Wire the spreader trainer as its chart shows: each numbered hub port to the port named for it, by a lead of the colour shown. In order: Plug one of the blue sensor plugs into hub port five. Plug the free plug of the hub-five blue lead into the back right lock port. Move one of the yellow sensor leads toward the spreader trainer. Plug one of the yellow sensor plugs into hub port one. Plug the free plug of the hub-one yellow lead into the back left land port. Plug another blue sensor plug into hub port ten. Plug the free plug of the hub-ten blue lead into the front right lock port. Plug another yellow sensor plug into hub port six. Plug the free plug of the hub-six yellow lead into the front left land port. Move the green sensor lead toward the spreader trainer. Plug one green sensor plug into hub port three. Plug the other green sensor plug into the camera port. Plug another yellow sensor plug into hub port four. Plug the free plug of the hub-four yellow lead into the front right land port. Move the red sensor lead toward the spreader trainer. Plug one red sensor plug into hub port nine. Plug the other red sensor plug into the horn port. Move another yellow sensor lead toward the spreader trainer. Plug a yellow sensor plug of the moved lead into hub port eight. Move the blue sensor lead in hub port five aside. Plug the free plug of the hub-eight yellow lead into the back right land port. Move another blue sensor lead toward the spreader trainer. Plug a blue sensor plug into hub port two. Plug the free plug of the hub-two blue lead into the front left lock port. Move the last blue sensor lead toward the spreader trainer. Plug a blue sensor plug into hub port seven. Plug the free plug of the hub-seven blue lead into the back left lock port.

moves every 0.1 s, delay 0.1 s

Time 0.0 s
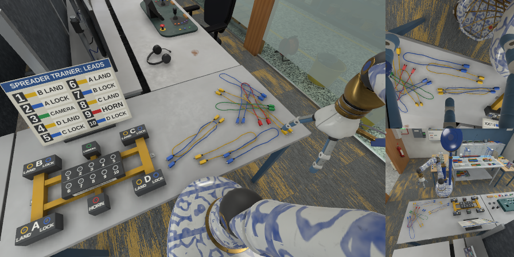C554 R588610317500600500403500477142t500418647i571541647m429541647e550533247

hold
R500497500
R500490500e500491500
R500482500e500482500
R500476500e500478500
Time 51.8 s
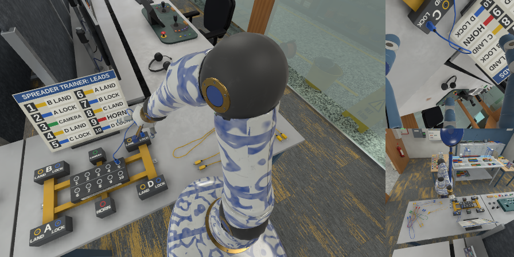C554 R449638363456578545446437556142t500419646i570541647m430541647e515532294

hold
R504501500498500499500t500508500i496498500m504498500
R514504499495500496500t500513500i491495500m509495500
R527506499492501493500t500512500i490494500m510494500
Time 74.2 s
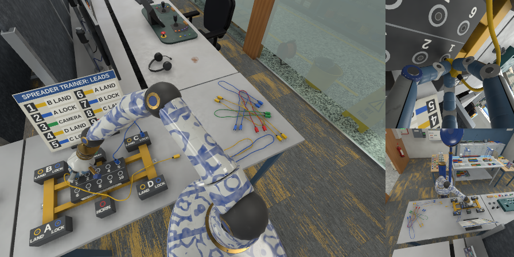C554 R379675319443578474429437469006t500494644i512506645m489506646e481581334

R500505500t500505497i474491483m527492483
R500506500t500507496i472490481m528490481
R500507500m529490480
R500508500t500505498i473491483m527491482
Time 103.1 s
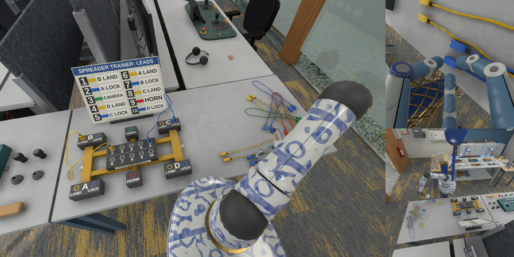C554 R578684341430571498571570502023t500481646i517510647m483510647e585570322

R491508495500509501500
R494509498
R497509499500499500500
R499506500500493499500
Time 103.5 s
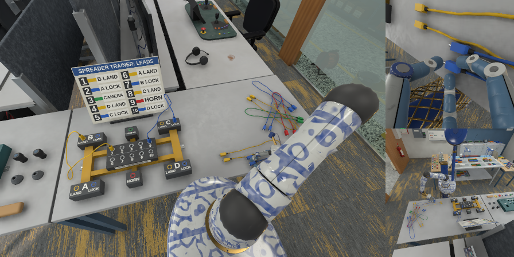C554 R574688339429571505570571494023t500481646i517510647m483510647e587570319

R499503501501487498500
R500501501500484499500
R500500501500483500500
R499501501500483500500i500501500
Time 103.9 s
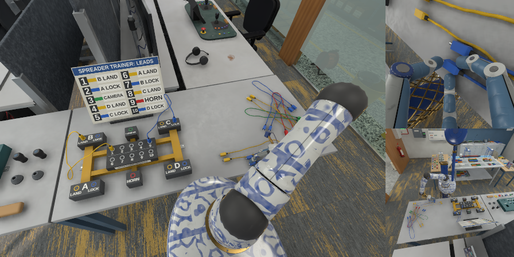C554 R574689339431572492571570508023t500481646i517509647m483509647e585573323

R499501501500484500500
R499503501499488501500m499501500
R500504500499493501500
R499504500500497501500i501502501
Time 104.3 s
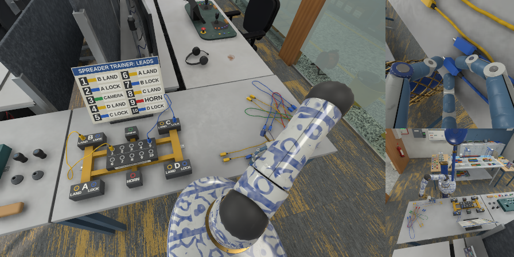C554 R574690339433571478567571522021t500481646i516508646m484508646e583575328

R499503500500499500500m499504501
Ri502505502
Rm498506502
Ri503506502
Rt500503500i499504502m501504502
Rt500505500i497501501m503501501
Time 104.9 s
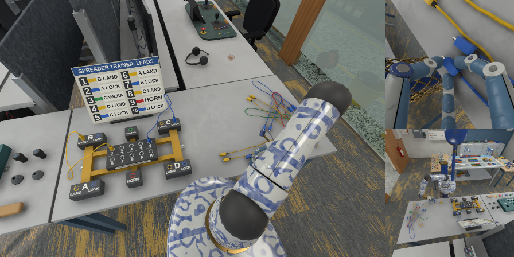C554 R574690339433571476567571523020t500481646i516507645m483507645e582576329

Rt500505500m504501501
Rt500505500i496500501m504500501
Rt500505500i496500501m504501501
Rt500505500i500503501m500503501
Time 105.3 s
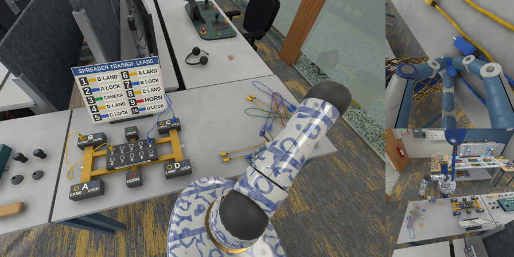C554 R574690339433571476567571523013t500486647i513505646m486505646e582576329

Rt500505500
Rt500503498i493499497m507499497
Rt500507495i487495494m513496494
Rt500510493i483492490m517493490
R500499500i484493491m516493491
